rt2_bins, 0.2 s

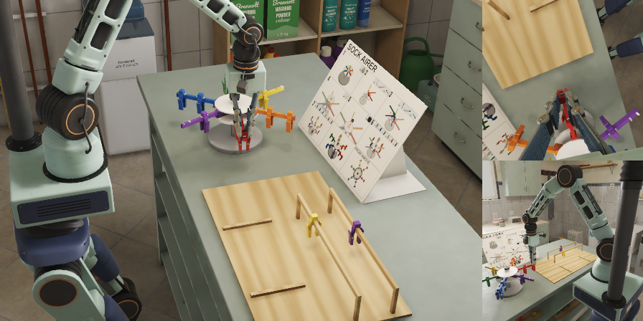R 478 125 991, -1 1 -100, -99 12 2, 14. Base. Camera 7 -1444 1980, 24 80 -55, 96 -28 0

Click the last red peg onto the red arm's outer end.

0 128 129 129 128 128 128 255 128 128 128
